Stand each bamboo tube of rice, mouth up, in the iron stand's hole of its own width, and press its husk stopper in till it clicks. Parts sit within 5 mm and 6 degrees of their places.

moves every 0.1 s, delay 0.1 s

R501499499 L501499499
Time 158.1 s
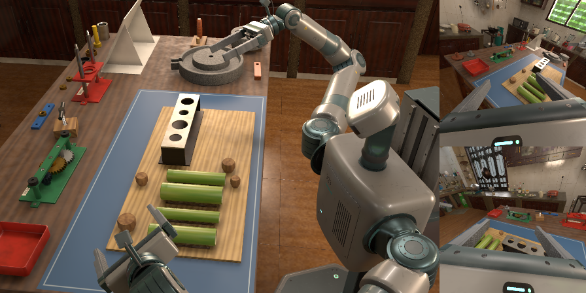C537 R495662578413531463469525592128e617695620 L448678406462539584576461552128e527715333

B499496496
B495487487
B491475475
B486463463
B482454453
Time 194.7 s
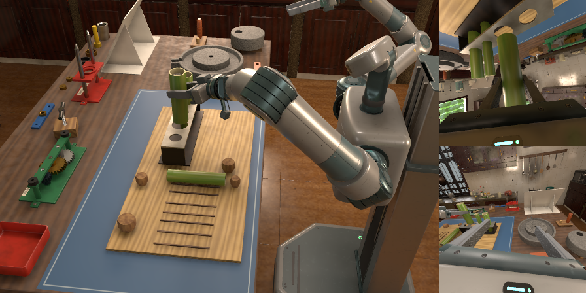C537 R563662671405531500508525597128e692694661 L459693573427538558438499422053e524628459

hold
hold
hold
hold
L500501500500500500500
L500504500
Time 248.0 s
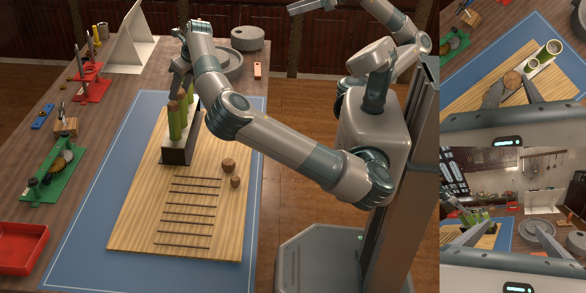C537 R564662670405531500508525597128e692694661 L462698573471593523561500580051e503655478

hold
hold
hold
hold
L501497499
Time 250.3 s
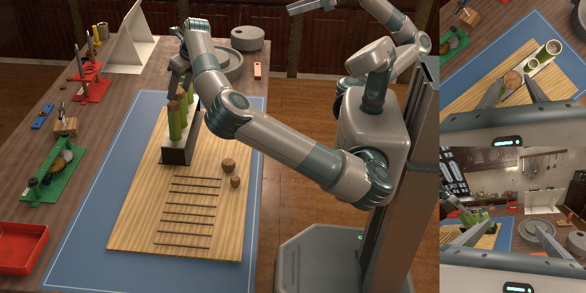C537 R563662670405531500508525597128e692694661 L462697573472594522561499579064e504655478

L506480494
L514475485500499501500
L523479474
L534490461500498501500
L542502450500496500500
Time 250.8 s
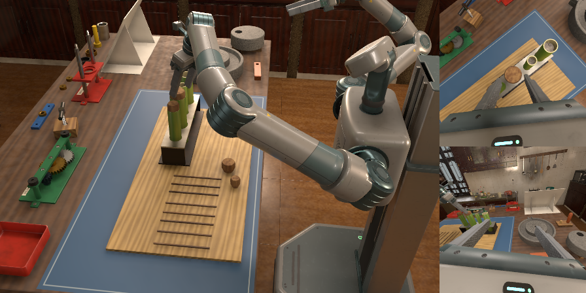C537 R563662671405531500508525597128e692694661 L465691569472593522560500580064e505651475

L547512445500495500500
L548518443500494500500e510496441
L548523443500494500500e512498443
L547527444500494500500
L547530444499494499500
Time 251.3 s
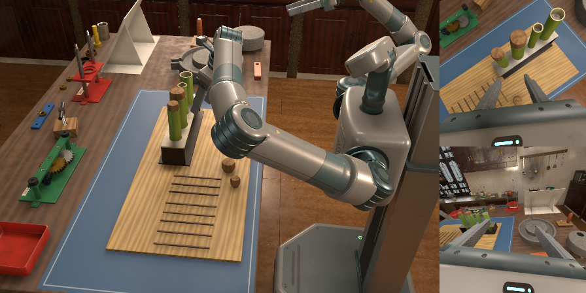C537 R563661670405531500508525597128e692694661 L484695547468593520554500584064e509648449

L546533445499494499500
L545536447499494499500
L543539449500495500500
L539544453500496500500e511514461
L533548459500497499500e507517468
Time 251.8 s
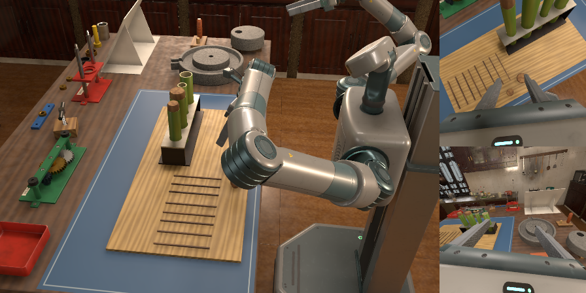C537 R563662670405531500508525597128e692695661 L503710524466592517547501588064e515651428

L522545472
L511539485
L504525495
hold
hold
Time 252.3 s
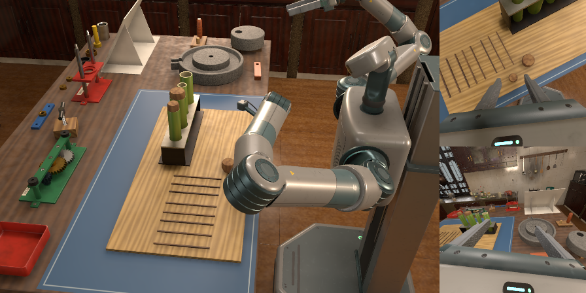C537 R563662670405531500508525597128e692694661 L512727513466593517545500589064e515659419

hold
hold
L500499499
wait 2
L499499499
hold
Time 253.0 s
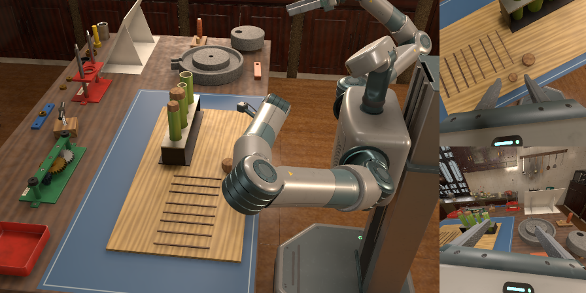C537 R563662670405531500508525597128e692694661 L512728513466593516545500589064e514659419

hold
hold
hold
L500509499500500500493
L499519500
L497529501
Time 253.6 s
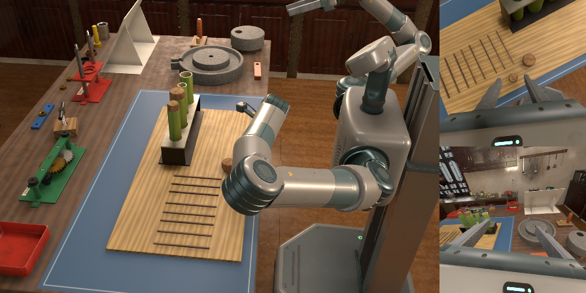C537 R563662670405531500508525597128e692694661 L511729513466593516545500589057e514660419

L496532502
L496528501e490516505
L497521501e493511504
L498512500
hold
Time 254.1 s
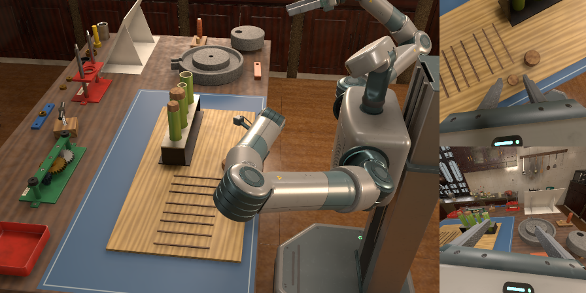C537 R563662670405531500508525597128e692694661 L509741514467593516545500589057e509667422

hold
hold
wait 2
L501500499500500500460
L501500499500500500460
L501499499500500500460
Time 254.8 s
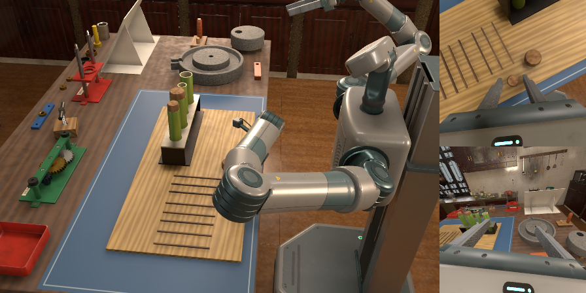C537 R563662670405531500508525597128e692694661 L509742514467593516545500589052e509668422

L501499500500500500490
L501499500500500500490
L500499499500500500490
hold
hold
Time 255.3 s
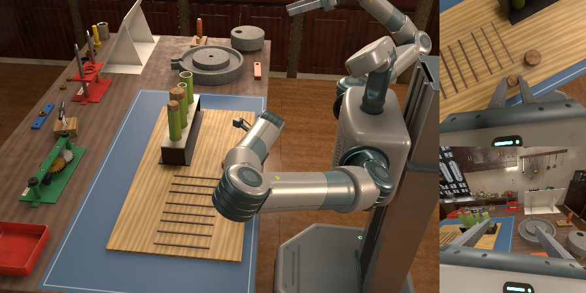C537 R563662670405531500508525597128e692694661 L509742514467593516545501589030e509667422

L501500499
hold
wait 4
L502490499
L502478500501500501500
L499459504
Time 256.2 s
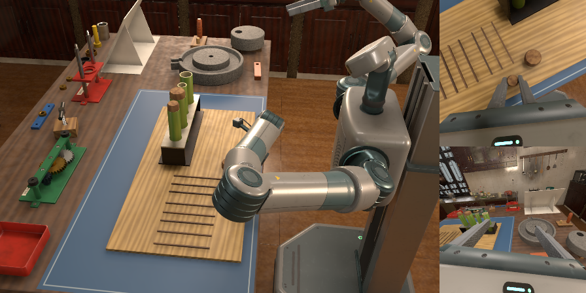C537 R563662670405531500508525597128e692694661 L509742514467593516545501589030e509667422

L494445510500501500500e514470503
L487438522500503500500e510468514
L481438534500504500500e504470525
L475442544500506500500e497475535
L472446549501507500500e494479541
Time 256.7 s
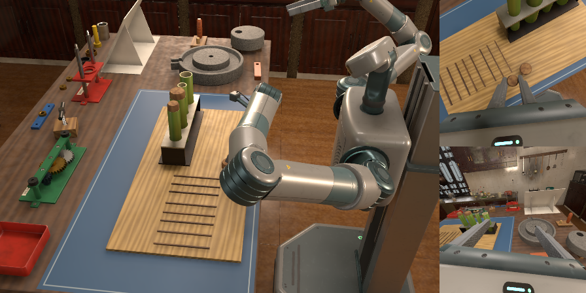C537 R563661670405531500508525597128e692694661 L505720520467593517547500588030e513656425

L470450553501508501500e493482545
L469454554501508501500
L468458557501508501500
L467462559501508501500
L465467561501508501500
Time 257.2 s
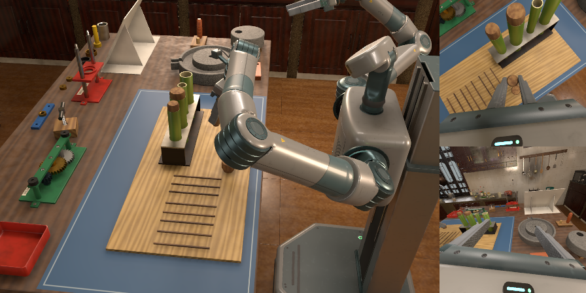C537 R563662670405531500508525597128e692694661 L492699543470593521557500582030e510648445

L463472562501508501500
L462478564501508501500
L462484565501507502500
L462492565
L463500561501502502500
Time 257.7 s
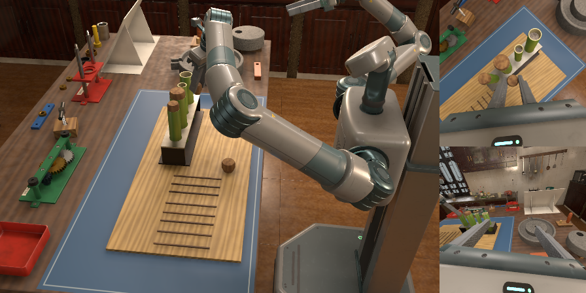C537 R563662670405531500508525597128e692694661 L477687571473593524566499575030e507648474

L470509549
L478514535
L488511519
hold
L499501501
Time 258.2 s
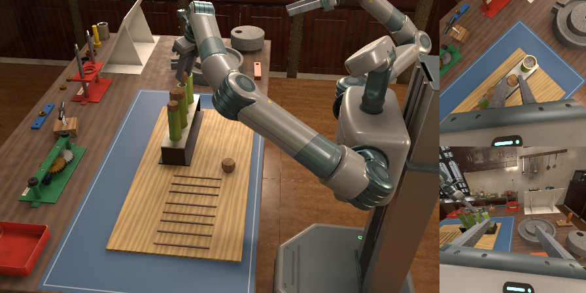C537 R563662671405531500508525597128e692694661 L465690591473593525568500574030e508653497

hold
hold
hold
L499502499499500499500
L499505499498500499500
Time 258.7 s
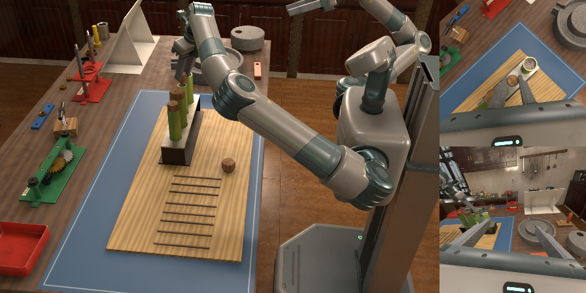C537 R563662670405531500508525597128e692694661 L464691592472593526568500574030e508653497

L499508499498500499500
L500509499
L500510499
L500512499
L501514499
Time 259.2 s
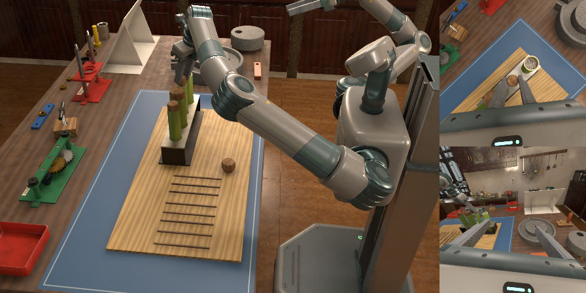C537 R563662670405531500508525597128e692694661 L464695592473593524568501574030e508655498

L501515498
L502517498
L501521499
L500521499
hold
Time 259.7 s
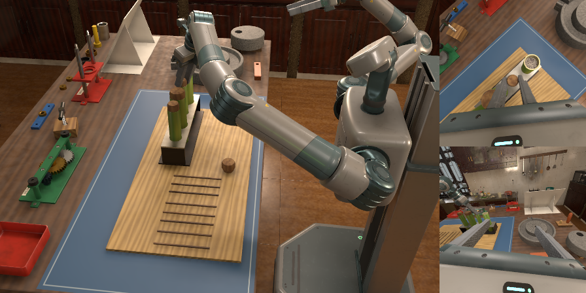C537 R564661670405531500508525597128e692694661 L464698592472593525567500574031e506656496

L499516499
L499513500
L499507500
L499500499
L500499499
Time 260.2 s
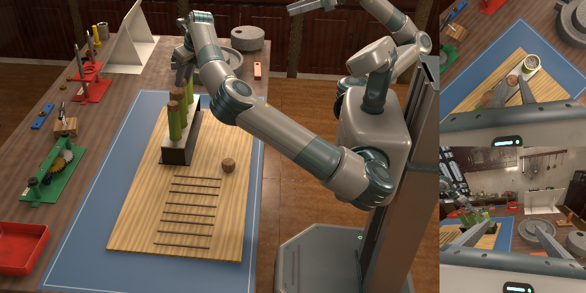C537 R563662670405531500508525597128e692694661 L464698592472593525568500574030e506656496

hold
hold
hold
hold
hold
hold
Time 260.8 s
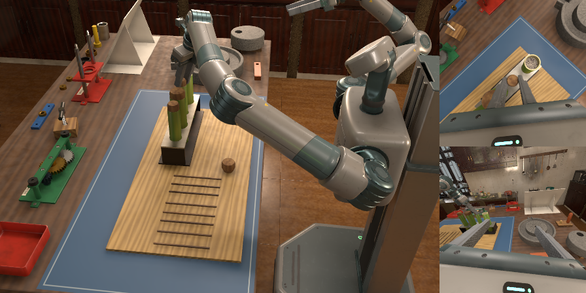C537 R563662670405531500508525597128e692694661 L463698592473593524568500574030e506656497

hold
L502498498
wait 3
L501498499500500500513
L501497499
hold
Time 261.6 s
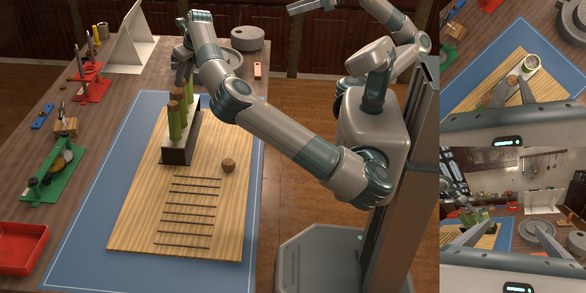C537 R563662670405531500508525597128e692694661 L464698592473593524568501574030e506656497

hold
hold
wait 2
L503490497500500500527
L505481494
L512476485
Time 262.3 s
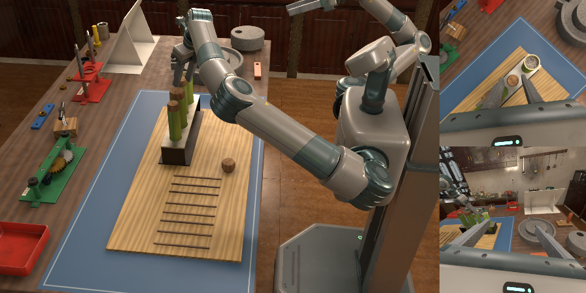C537 R563662670405531500508525597128e692694661 L464696592474594524568501574064e507656498

L519479475
L528490462501498501500e499484455
L535501451501497501500
L541511444501496500500
L542518442501496500500
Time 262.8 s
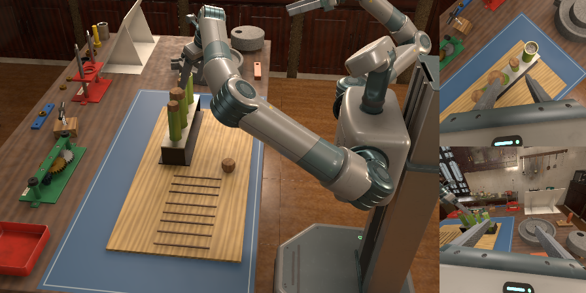C537 R563662670405531500508525597128e692694661 L474691578471593524566501575070e507649484

L542523442501496500500
L541528443501495500500
L541531444500495500500
L540534445500495499500
L539536446500496499500
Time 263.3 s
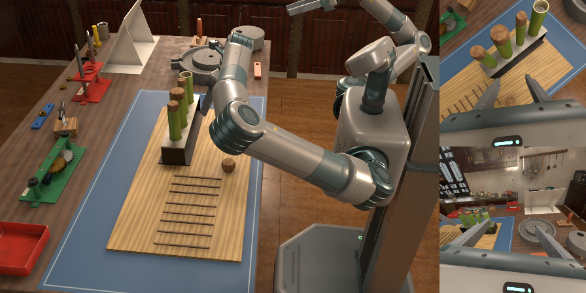C537 R563662670405531500508525597128e692694661 L491702554468592524561501580070e507649456

L537540448500496499500e505510455
L533544453500497500500e504512461
L527547461e500517469
L518545474500499499500e495519482
L508538487
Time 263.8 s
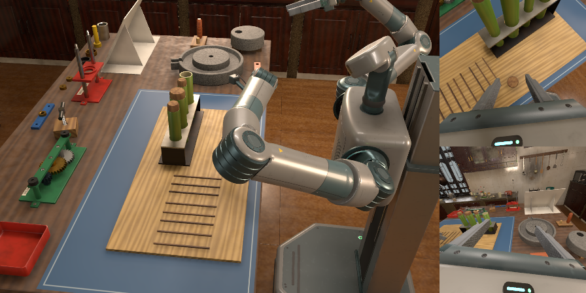C537 R563661670405531500508525597128e692694661 L505720534466591523557500582070e509654437

L503523495
L501511498
hold
L501500499
hold
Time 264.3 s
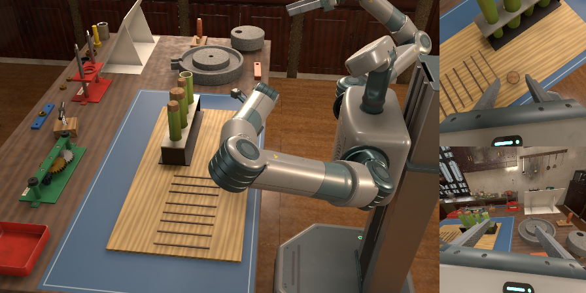C537 R563662671405531500508525597128e692694661 L506728532467592523556500583070e507658435

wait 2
L499508500
L498518501
L496528502
L496532503
L497529503
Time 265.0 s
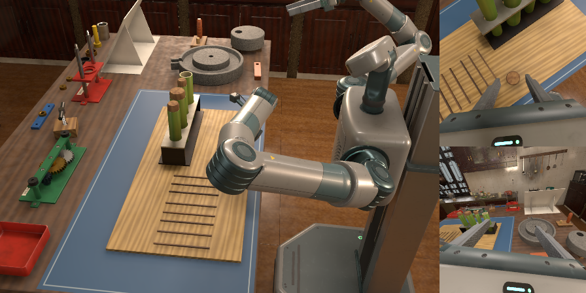C537 R563662670405531500508525597128e692694661 L506732533468592522557500582070e505662437

L498522502
L499512500e497506503
L500505499500501500500
L501501499
hold
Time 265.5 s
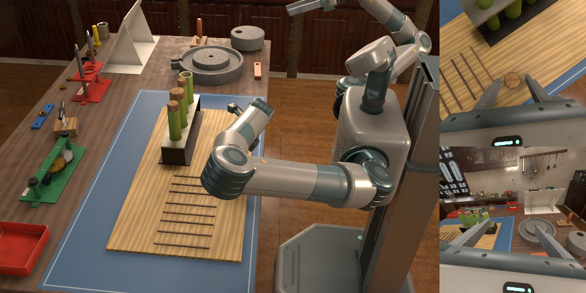C537 R563662670405531500508525597128e692694661 L504742534468592523557500582070e502667439

hold
L501499499500500500460
L501499499500500500460
L500499499500500501460
L500499499500500501490
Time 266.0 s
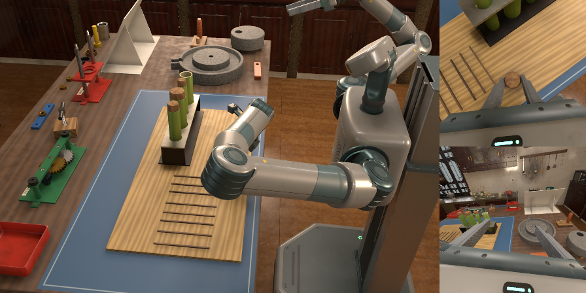C537 R563662670405531500508525597128e692694661 L504742534468592523557500582045e502667439

L501499499500500500490
L501499499500500500490
hold
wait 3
L501490499
L500478500
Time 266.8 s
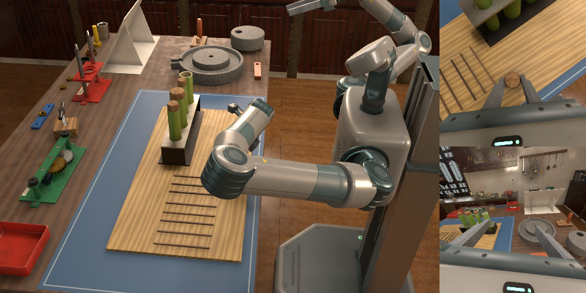C537 R563662670405531500508525597128e692694661 L504742534467592522557500582045e502667439

L498460504
L495447510e513471503
L490440521500501500500e512468513
L485438532500503500500e509470523
L480442541500505500500
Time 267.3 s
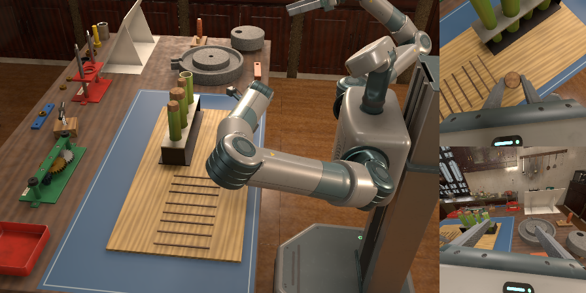C537 R563662670405531500508525597128e692694661 L502726537468592522557500582045e506658440

L477445547501506500500
L475450551501506501500
L474452554501506501500
L473456556501506501500
L472461558501506501500
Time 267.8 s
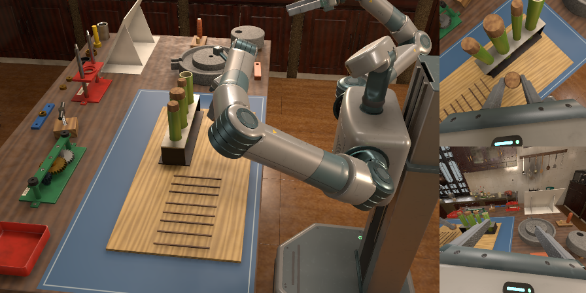C537 R563662670405531500508525597128e692694661 L492703558470592525564500577045e507650457

L471467560501506501500
L469471562501506501500
L468477564501506501500
L467483565501505501500
L468492564
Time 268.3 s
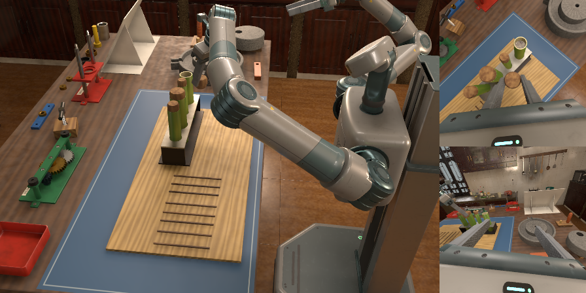C537 R563662670405531500508525597128e692694661 L480688585474593527571499571045e508648485

L469499560501502502500
L475508549
L481513535
L489512519
hold
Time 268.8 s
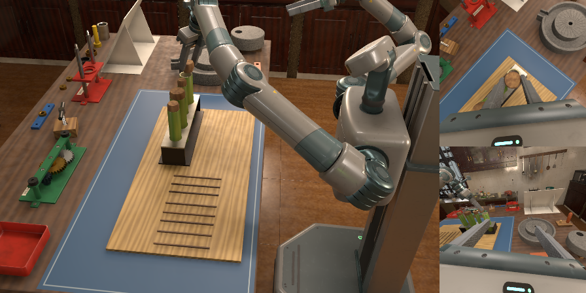C537 R563662671405531500508525597128e692694661 L468689609474592529573499568045e515654514

L499502501
hold
hold
hold
L501502499
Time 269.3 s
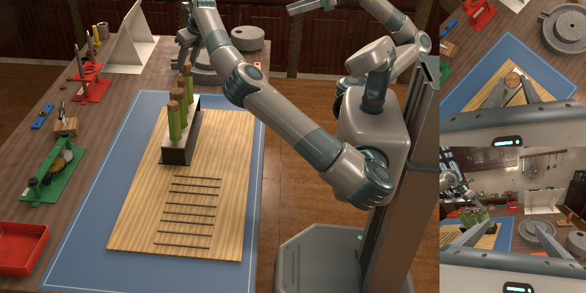C537 R563662670405531500508525597128e692694661 L466691611473592529573500568045e515656517

L501504499
L501507499500500499500
L501509499
L501511499
L501512498
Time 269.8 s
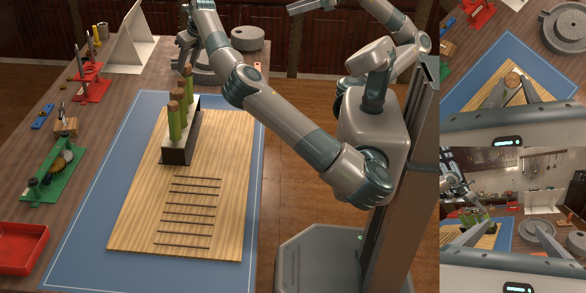C537 R563662670405531500508525597128e692694661 L466693611474592529573499568045e514657516

L501513498
L501515498
L501515499
L501519499
L500520499
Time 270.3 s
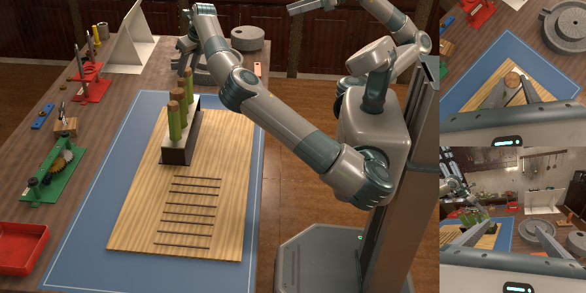C537 R564661670405531500508525597128e692694661 L466697611473591530573499568045e512659513

L500519500
L500515500
L500511500
L500505500
L500499500
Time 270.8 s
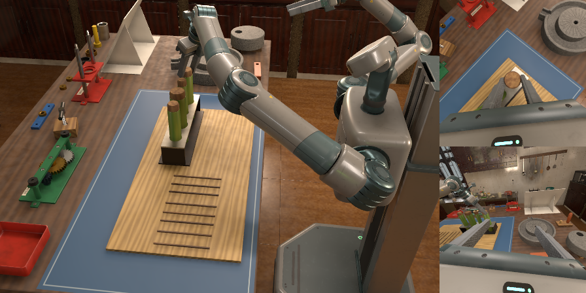C537 R564662670405531500508525597128e692694661 L466698611472591530573500568045e511659513

L501497500
L501497499
hold
hold
hold
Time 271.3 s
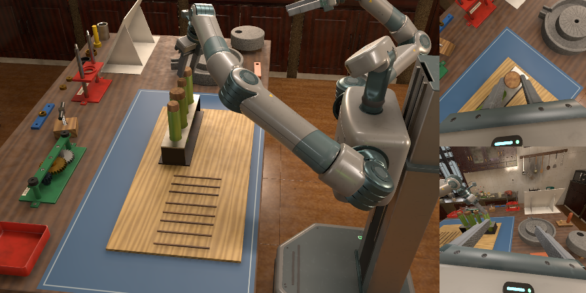C537 R563662671405531500508525597128e692694661 L466698611474592529573499568045e512659515

L501497498500500501512
hold
L501497499
L501498499
L501499499
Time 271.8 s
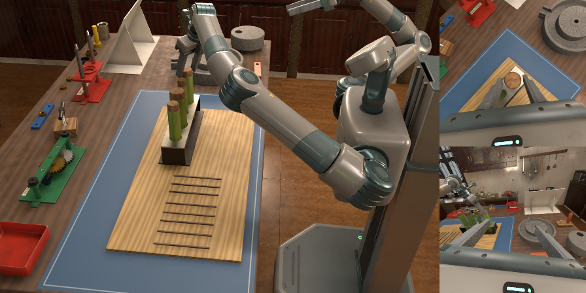C537 R563661670405531500508525597128e692694661 L466697611474592529573500568057e512658515

hold
hold
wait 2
L504489495500500500533
L509479490
L519470479
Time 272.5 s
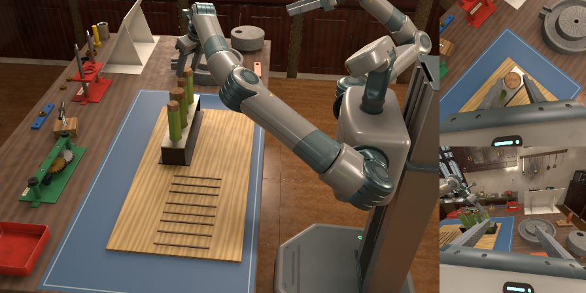C537 R563662671405531500508525597128e692694661 L466696611474592529573500568057e513658515

L529467469
L537470460
L540476457
L535484462500500499500
L528490471e500486469
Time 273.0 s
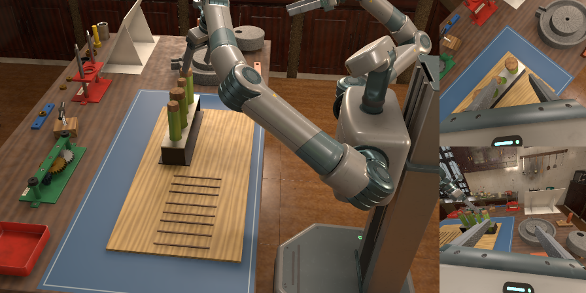C537 R563661670405531500508525597128e692694661 L478684598473592529573500568090e512648499

L517495482
hold
hold
hold
hold
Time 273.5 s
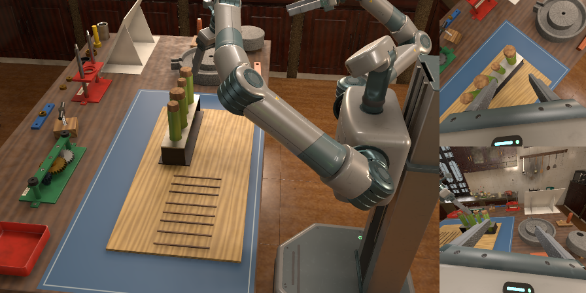C537 R563662671405531500508525597128e692694661 L485682591474592529573500568090e512644490

hold
hold
hold
hold
hold
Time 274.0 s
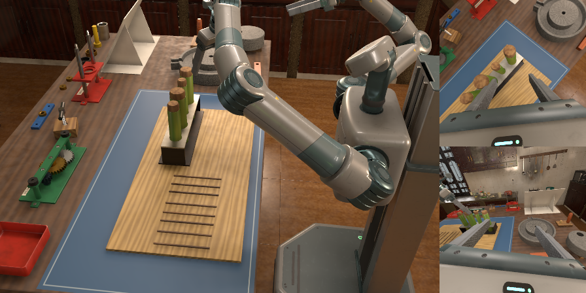C537 R563662670405531500508525597128e692694661 L485682591474592529573500568090e512645490

hold
hold
hold
hold
hold
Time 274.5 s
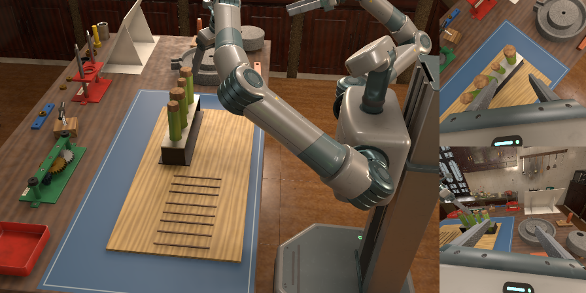C537 R563662670405531500508525597128e692694661 L485682591474592529573500568090e512645490

done
